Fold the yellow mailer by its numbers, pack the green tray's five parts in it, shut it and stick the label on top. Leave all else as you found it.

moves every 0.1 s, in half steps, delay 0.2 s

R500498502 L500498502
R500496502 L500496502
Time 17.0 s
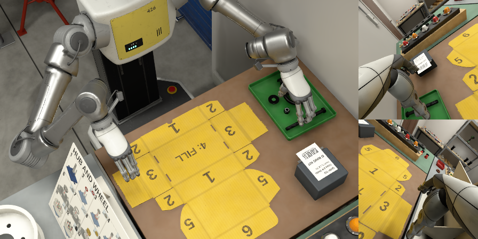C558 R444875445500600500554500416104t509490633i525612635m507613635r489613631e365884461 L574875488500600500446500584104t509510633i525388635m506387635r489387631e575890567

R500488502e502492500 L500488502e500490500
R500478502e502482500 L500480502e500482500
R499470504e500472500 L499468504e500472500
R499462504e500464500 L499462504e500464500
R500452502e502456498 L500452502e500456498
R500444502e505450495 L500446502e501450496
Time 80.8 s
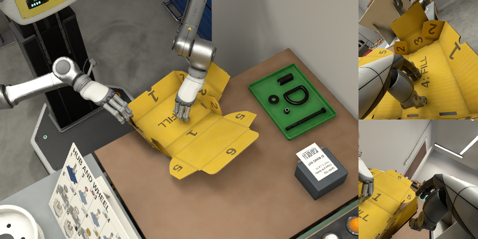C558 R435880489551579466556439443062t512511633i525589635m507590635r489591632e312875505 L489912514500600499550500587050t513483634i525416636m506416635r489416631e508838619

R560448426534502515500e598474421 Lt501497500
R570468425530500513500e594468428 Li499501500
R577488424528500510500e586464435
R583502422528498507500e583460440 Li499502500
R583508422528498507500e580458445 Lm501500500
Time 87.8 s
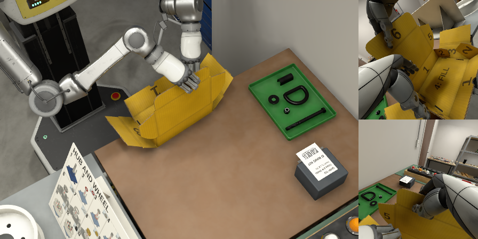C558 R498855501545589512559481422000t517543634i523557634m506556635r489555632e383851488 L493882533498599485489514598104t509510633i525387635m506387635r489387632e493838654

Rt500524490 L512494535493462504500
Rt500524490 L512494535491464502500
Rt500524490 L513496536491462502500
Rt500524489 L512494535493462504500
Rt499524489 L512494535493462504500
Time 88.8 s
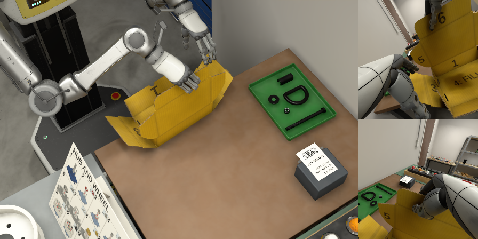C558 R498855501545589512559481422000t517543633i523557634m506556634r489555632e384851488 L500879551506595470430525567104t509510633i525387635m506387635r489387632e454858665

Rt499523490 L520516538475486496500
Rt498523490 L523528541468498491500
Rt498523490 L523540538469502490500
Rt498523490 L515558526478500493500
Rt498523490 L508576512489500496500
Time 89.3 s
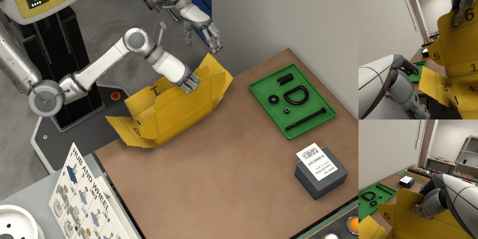C558 R498855501545589512559481422000t517543633i523557634m507556635r489555632e384851488 L506882560513588454422538549104t509510633i525387635m506387635r489387632e433858671

Rt498523490 L500568503
Rt498523490i499487494 L497536500
Rt498523490
Rt497523490 L499498501
Rt497523490i498488495
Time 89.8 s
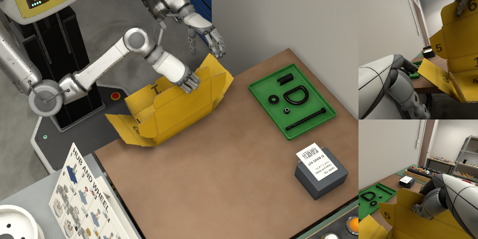C558 R498855501545589512559481421000t517543633i524557634m507556635r489554631e384851488 L507895562515584448423543547104t509510633i525387635m506387635r489387632e425861668

Rt497523490
Rt497523490 L500500500500502500500
Rt497523490 L508506501494514502500
Rt497523490 L517510501491526508500
Rt497523490 L509512495492528515500
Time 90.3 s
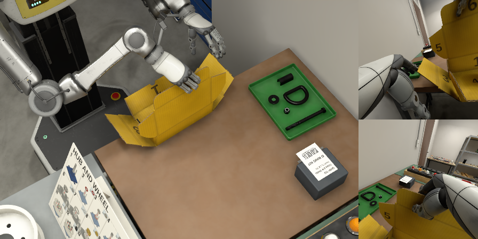C558 R497855501545589512559481421000t517543633i526557634m507556635r489554631e384851488 L508896562513583446424543549104t509510633i525387635m506387635r489387632e429859670

Rt497523490 L491510484492520521500
Rt497523490i497487494 L465504472489508515500
Rt497523490 L445496465484500506500
Rt497523490 L436492463482494497500
Rt497523490 L437490465481490490500
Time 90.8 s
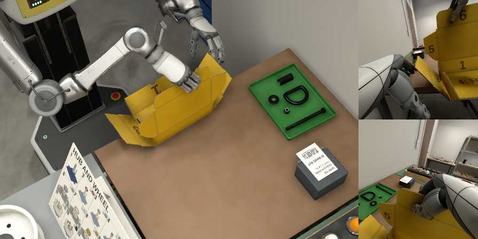C558 R498855501545589512559481421000t517543633i526557634m507556635r489554631e383851488 L503898557496578437427540555104t509510633i525387635m506387635r489387632e440854674

Rt497523490 L441494469484486490500
Rt497523490 L449496470488486492500
Rt497523490 L469496468493490495500
Rt497523490 L492494467496494498500i501501500
Rt497523490 L508494466497496500500
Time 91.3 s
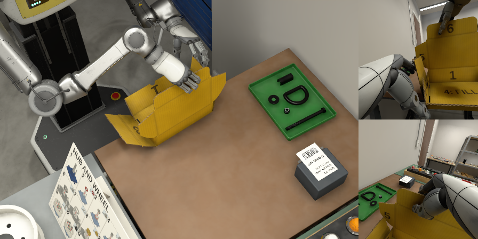C558 R497855501545589512559481421000t517543633i526557634m507556635r489554631e384851488 L491896548508570429425551542104t509510633i524387635m506387635r489387632e413865660

Rt497523490i496487494r500496498 L513494467i501500500
Rt497523490 L515492466499500499500
Rt497523490 L512492468500504497500
Rt497523490 L503492468504514496500
Rt496522490i498486493 L493494468510524494500
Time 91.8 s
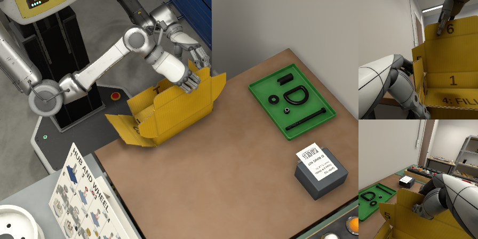C558 R498855501545589512559481421000t517543633i524557634m507556635r488554631e384851488 L494894539509569428425552540104t509511632i525388635m506387635r489387632e416870652

Rt496522490 L486498472516528491500
Rt496523490i497487494 L482500473522528491500t500496501
Rt496524490i496488495m499495498 L483504475529524490500i501501500
Rt496524490 L485506474533520492500t501495501i501502500
Rt496523490 L486508475536516492500i501503500
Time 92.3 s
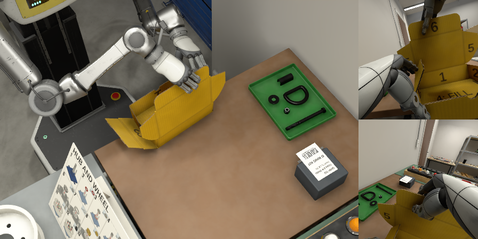C558 R498855501545589512559481421000t517542633i525556634m507555635r488555631e384851488 L491895533499579439439548563104t508512632i524388635m506387635r489387632e439867658

Rt496523490m500494497 L490510477539512495500t501494502i501503501
Rt496523490 L494510481540510500500t501493502i501503501e598484466
Rt496523490 L497510484538510504500i501505502e603478463
Rt496523490 L499506493531516502500t501494501e604466472
Rt496523490 L500502500527524500500i500497500
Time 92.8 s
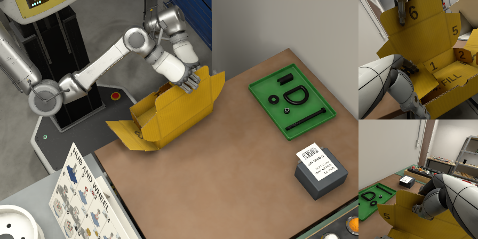C558 R498855501545589512559481422000t517542633i525556634m507556635r488555632e383851488 L489898529496594468448526581104t509511632i525393636m506386635r489387632e462863652

Rt496523490 L501498507524530497500i500493499m500502501
Rt496523490 L501496510523534496500m501503501r500502500
Rt496523490 L501496513524536494500m501504501r500503500
Rt496523490 L501494513524536494500m501505501
Rt496523490i497487494 L501494513523534496500m500506501
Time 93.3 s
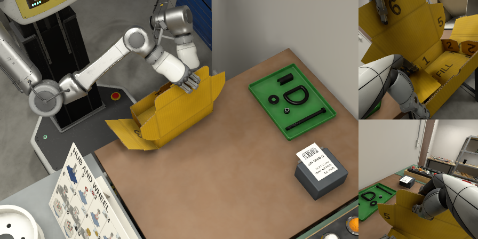C558 R498855501545589512559481422000t517542633i525556634m507555635r488555631e384851488 L490897531495599489471509595104t509507633i525389635m507384635r489387631e486850649

Rt495523490 L498494513523534496500
Rt495523491 L498494513522534494500t500503501r500499500
Rt495523491 L499494511520534496500t499504500m500505501
Rt495523491 L504496510516534497500
Rt495523490 L508500506510536499500m500505501
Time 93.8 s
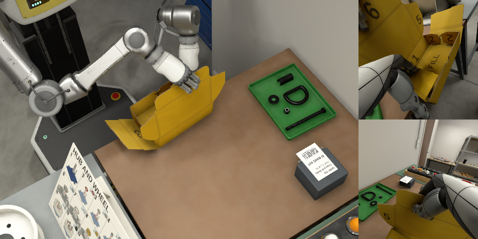C558 R498855501545589512559481422000t517542633i523556634m507556635r488555631e384851488 L490896535500600508500492600104t509509633i525389635m507387635r489387631e502835643

Rt495523490 L513506502501538501500
Rt495523490 L516510500497538503500
Rt495523490 L517512498493538504500m500503500
Rt495523490 L519512497493538504500m500501500
Rt494523490 L520512496493538504500
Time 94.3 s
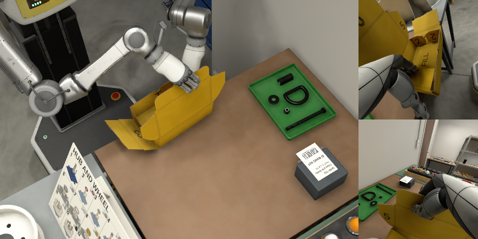C558 R498855501545589512559481422000t517542633i523556634m507556635r488555631e384851488 L494897535503600508533492594104t509510633i525389635m506390636r489387631e511823639

Rt494523490 L520510496493538504500t500498501i499500500m500503500r500503500
Rt494523490 L519512497494536502500t501494501i500503500m500505500r500506500
Rt494523490 L517512498496534504500t501493501i500507500r500506500
Rt494523490 L511514498497524503500t501491500i500504499m500506500r500506500
Rt494522490 L504514499i500503499r500506500
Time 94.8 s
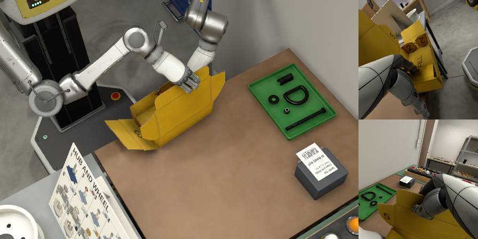C558 R498855501545589512559481422000t517542633i523556634m507556635r488555631e383851488 L499900534501600500562500579097t509506634i525394636m507391635r489392631e516815633

Rt494522490 L500514500501504499500t499504499i500501500m500501500
Rt494522491 L501514501t498503500i500503501m500501501
Rt494522491 L503516500501504499500t499501501r500503501
Rt494522491m499494498 L501518499t500493501i500507501m500506501
Rt493523491 L501516499501504499500t500494500m500505500
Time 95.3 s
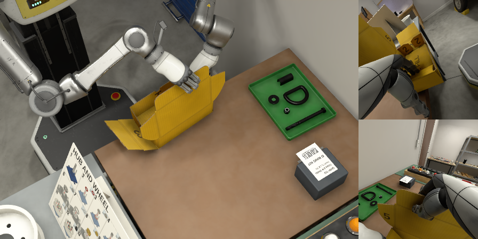C558 R498855501545589512559481422000t517542633i523556634m507556635r488555631e383851488 L500903534500600499567501574092t510503635i525397636m507394635r489397631e516817630

Rt493523491 L501516499t500496500
Rt493523490 L500514497503502500500t499499500i500502500
Rt493523490 L500512497503502500500t499499500i500502500m500502500
Rt493523490 L503508497501504499500t499499500i500502500
Rt493522490 L502508496t499499500
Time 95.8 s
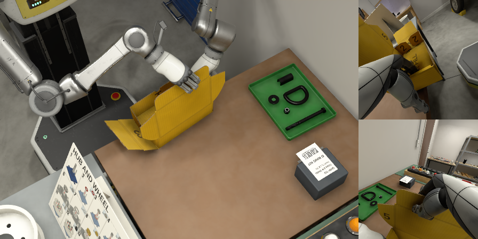C558 R498855501545589512559481422000t517542633i523556634m507555635r488555631e384851488 L501907533500600500569501572081t511497636i525402636m507399635r489398631e516819628

Rt493522490 L500508497t499500499i500502500
Rt493522490 L500510497500502500500t499500499
Rt492522491 L500510497500504500500t499499499
Rt492522491 L500508497t499498500i500503500m500502500
Rt492522491 L500508497501502499500t499498500i500504500m500503500
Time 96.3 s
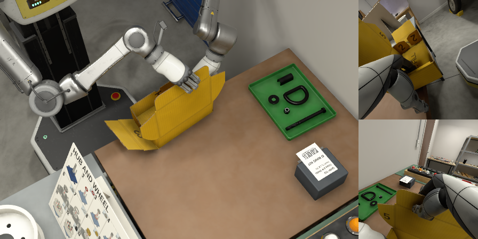C558 R498855501545589512559481422000t517542633i523556634m507555635r488555631e384851488 L501909532500600499571501570079t511496635i525403636m507400635r489399632e516821627

Rt492522491 L500508497501502499500t499498500m500503500
Rt492522491 Lt499497500i499504500m500503500
Rt492522491 Lt499496500i499505500m500503500
Rt492523491 Lt499495500i499506500m500504500
Rt492523491 Lt499494500i500506500m500504500r500501500
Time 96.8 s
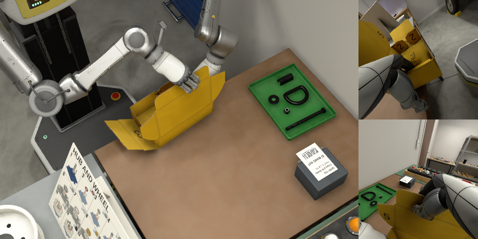C558 R498855501545589512559481422000t517542633i523556634m507555635r488555631e384851488 L501911532500600500572500569072t511493635i525406636m507403635r489399632e515822625

Rt492524490i498486493m499494497 Lt500493499i500507500m500504500
Rt495535482i497480489m499490495r501494497 L500500497t500492499i500508500m500505500
Rt496537480i497479488m499490494 L502500493499502499500t500491498i499510499m500507499r500501500
Rt496537480m500489494 L502500490t500489498i499513499m500510499r500502500
Rt496536480 L504500489t500489498i499514498m499510499
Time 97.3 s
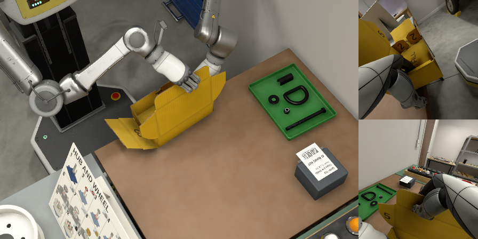C558 R498855502545589512559481422000t517543633i524556634m506555635r489554631e384851488 L502911531500600500572500569056t513482634i525411635m507408635r489400632e515823625

Rt495536481 L504500489t500489498i499514498m499510499r500502500
Rt495536481r500495498 L504500489501502499500t500490498i499514498m500510499r500502500
R496506498t495536481 L504500489t500490498i499513498m500510499r500502500
R497502497t495536480 L502500490t499491498i499513498m500509499r500503500
R497498497t495536481m497489494 L503500495500500500500t499492498i499513498m500509499
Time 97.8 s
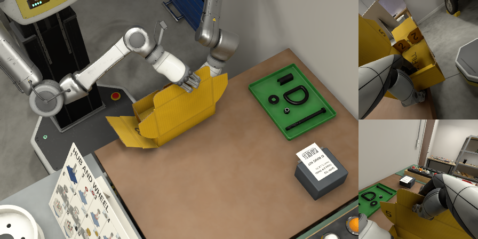C558 R498855502545589512559481421000t517543633i524556634m509555635r490554631e384851488 L502911528500600500573500568027t516466631i524424634m506421634r489403632e516824622

R496496498t495536481 L501498499t500490497i499512498m500508499r500503500
Rt495536481i496478488 Lt500487497i499513498m500509499r500503500
R496496498t495536480 Lt500485496i499514497r500503500
Rt495536480r499497499 Lt501483495i499514496m500510498r500504500
Rt495536481m499490495 L500500503t501480493i499516495m499511497r500504500
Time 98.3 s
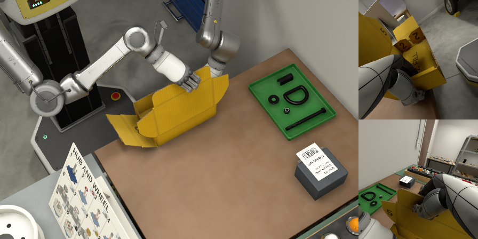C558 R498854501544589512559481421000t517543633i524556634m506555635r490553631e384851488 L502911527500600499574501568024t516466632i525428635m507424635r489408632e516824621

Rt495536481 Lt501479493i498517495m499511497r500504499
Rt495536481r500496498 L500498503t501479492m499511497r500504499
Rt495536480 L499496501t502478491i498516495m500510497r500505500
Rt495536480 Lt501478491i499515495m500509497r500504500
Rt495536480 L496494498t501478491i499514495m500508497r500504500
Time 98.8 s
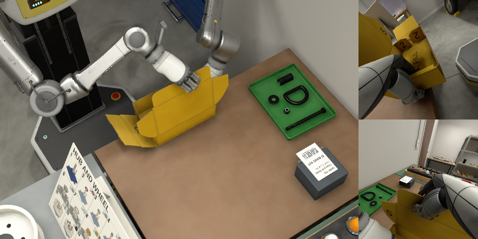C558 R498854501544589512559481421000t517542633i524556634m505554635r488553631e384851488 L503911527500600500573500568013t517461631i524434634m506430634r489414631e516824621

Rt495536480 Lt501480492i499513495m500507498r500505500
Rt495537480 Lt500480491i498515495m500508498
Rt495537480 Lt501479491m500509498r500505500
Rt495537480 Lt501477489i498517494m500510497r500505499
Rt495537480 Lt501474488i498518493r500505499
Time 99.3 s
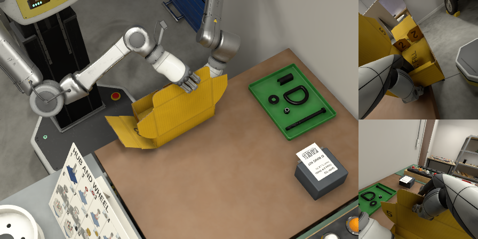C558 R498854501544589512559481421000t517542633i524556634m505555635r488553631e384851488 L503911527500600500573500568005t518457630i524438634m507434634r489421631e516824621

Rt495537480 Lt502472486i497519492m499511496r500504499
Rt499532485i496481490m500491495 Lt502471486i497520492r500504500
R509498489t497516494i498491496m500496498r500498499 L509498489t502470485i497521491m499512496
R523498472t500500499i500501500m501500500r500499500 L525496470t502469483i497522490m500513495r500503500
R535498458500502500500t500500499m500501500r500501500 L537496457500502500500t502467482i497523489m500514494r500504500
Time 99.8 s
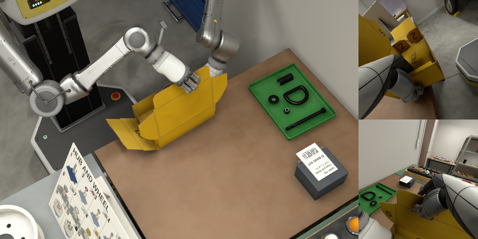C558 R499854500544589512559481421000t517542633i525556634m505554635r488553631e384850487 L503911527500600500573500568004t518457631i524439635m506435635r489428630e516824620

R537498454i500501500e523472490 L541498453t502466482i499524489
R538496456t500501500i500501500m500501500r500501500e525470489 L540496454t502466481i494522489r500503500
R537492457500502497500t500499500i500502500m500502500r500502500e525470492 L538494456500502497500t502466481r500504499
R537480457500504497500t499495500i500506500m500507500r500507500e530466492 L538496456t502466481
R538462456t498491501i500513501m500513500r500509499 L538496456t502466481i493521490
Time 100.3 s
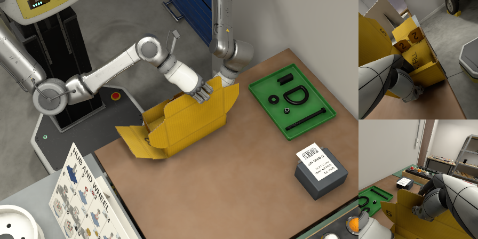C558 R509854489544589512558482421002t517540633i525559634m505557635r488555631e390844485 L514911515500600499574501567003t517457632i528440635m507436635r489432630e516827609

R538450453t498489501i500517501m501514500r500512500 L537498457501502499500t502466481
R538444453499502499500t498489501i500514501m501513501r500515500e536428471 L540498457t502465481
R538444453t498489500i500511500m501512500r500512501e534420470 L540498457500502500500t502465481
R537444451t498489500i500509500m501511500r500513501e537426481 L538496456t503465481
R525460465500502500500t498489500i500510500m501511500r500514500 L525496468t503465481
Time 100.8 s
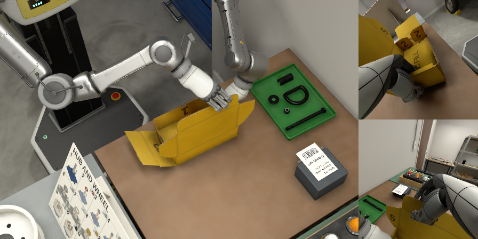C558 R520843477544589511557481420036t514525634i525579635m506576636r488574631e398829480 L525911504499600500576501565003t517458632i528441635m507436635r489431630e515828593

R509480486t498489500i500510500m500511500r500514500 L509496486500500497500t503465481i493521490
Rt498489500i500511500m500511500r500513500 Lt503466481
R496496504t498489499i500511500m500511500r500511500 Lt503466481
Rt498489499i500511500m500511500r501511500 Lt502466481i495522489
Rt498489500i500511500m500511500r501511500 Lt502466481
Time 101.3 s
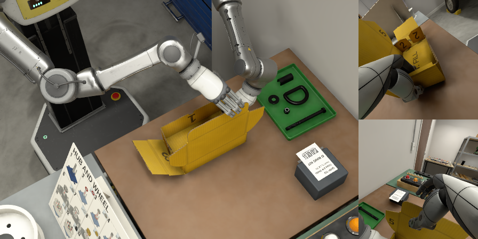C558 R524838473544589511556482419071t512508634i525596635m507594635r488594632e401823479 L529910500500600499576500565004t517457632i525440635m507436635r489432630e514828587

R496500498t498489500i500508501m500511500r500511500 Lt502466481r500503500
R494498500t498490500i500509500m500511500r500510500 Lt501473487i495518492m499511495r500502500
Rt499493499i500506499m500508500r500508500 Lt500477489i495516493m499510496
Lt500477489
R494498500 Lt501473487i497518492m499511495r500503499
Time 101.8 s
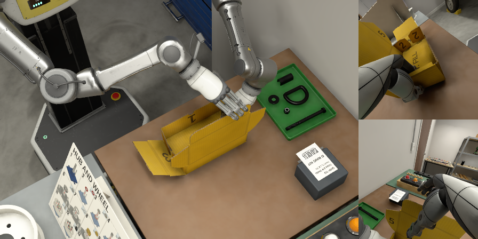C558 R524838473544589510556482419104t509491633i525611635m507611636r489611632e401823479 L529911500500600499576500565004t517458632i525439635m507436636r489432631e514828587

Lt501469485i497520491m499512495
R487498503499502499500 L497498500t502465481i496523489m499513494r500504499
R457494511493510498500 L497502500t501469484i495520490m499512494r500503500
R428492521489516496500 L496504501t500481492i497512495m500507497r500501500
R414492523489520496500 Lt500495498i501503499m500502499
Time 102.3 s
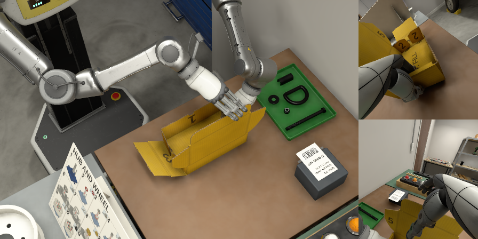C558 R521838473545589507554480418104t509490633i525612635m507612636r489613632e399826479 L529911500500600499576500565004t517458632i524440635m506436635r489433631e514828587

R414496520489520499500 Lt500501500i502500500m500499500r500499500
R418502516490516501500e464532492 Li501499500m500499500
R420510512493512501500e460530488 Lm500499500r500498500
R422520505494508502500 Lt500500499i500499500m500499500r500498500
R425530500497506503500 L499486499t500502500i500497500m500497500r500496500
